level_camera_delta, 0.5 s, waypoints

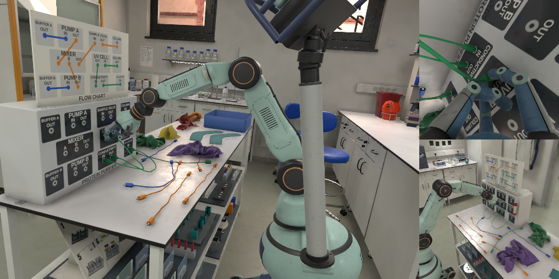R -371 302 1051, -70 70 14, -69 -71 14, 19, tips 0 29 102, 11 -1 142, -11 -6 141. Base. Camera 455, 2 25 97, 100 -8 0

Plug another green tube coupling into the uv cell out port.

R500500500500500500485i481498490m519502490 B500500500
